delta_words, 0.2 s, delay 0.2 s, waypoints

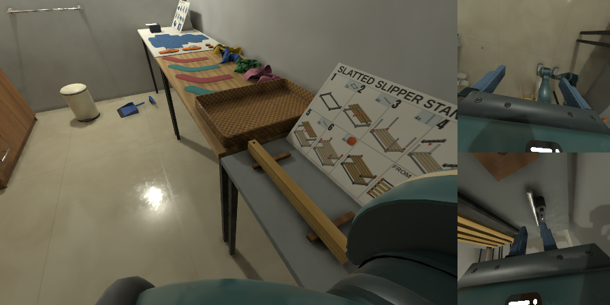R 747 363 137, 11 82 -57, 98 2 22, 28. L -447 264 113, 0 100 0, 90 0 43, 110. Base. Camera 1271, 0 67 74, 100 0 0

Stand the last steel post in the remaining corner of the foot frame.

R right 3 down 14 near 2 cw 1 tipright 1 L right 0 B500500500
